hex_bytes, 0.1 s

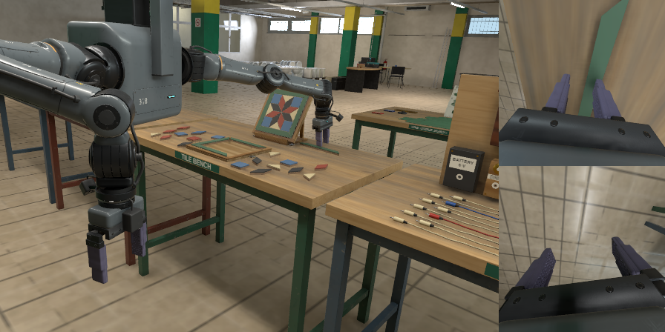R -228 405 647, 0 100 0, 41 0 91, 94. L 370 425 1792, 13 99 11, -74 17 -66, 40. Base. Camera 460, 1 30 95, 100 -5 0

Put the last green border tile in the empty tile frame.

800800800800800800000803808824800800800944800800800
